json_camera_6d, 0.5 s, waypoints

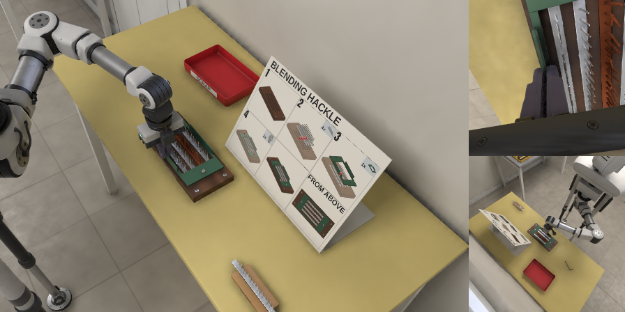R -192 -9 1241, -1 63 77, 82 -43 37, 3. Base. Camera 1008, 0 -63 -78
{"arm": {"position": [-0.192, -0.009, 1.241], "rotation": [-0.571, -0.640, 0.514, 0.821, -0.434, 0.371], "gripper": 0.003}, "base": [0.000, 0.000, 0.000]}

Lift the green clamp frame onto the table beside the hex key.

{"arm": {"position": [-0.195, -0.045, 1.204], "rotation": [-0.571, -0.641, 0.513, 0.821, -0.449, 0.353], "gripper": 0.000}, "base": [0.000, 0.000, 0.000]}
